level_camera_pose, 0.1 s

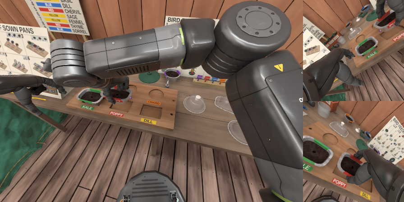R -136 305 282, 0 100 0, 24 0 97, 58, tips 16 12 124, 24 87 125, 7 83 125, -10 42 56, -22 42 51. L -369 292 238, 1 100 3, -25 4 -97, 88, tips 15 5 124, 24 -98 125, 6 -98 125, -10 -40 66, -22 -39 60. Base. Camera 395, 1 77 63, 100 -1 0
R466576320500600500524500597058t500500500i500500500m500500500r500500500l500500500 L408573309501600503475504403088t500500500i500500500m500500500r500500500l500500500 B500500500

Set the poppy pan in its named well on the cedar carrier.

R466580320501600505525495597043t501512499i500493500m500493499 L408573309501600503475503403088m500499500
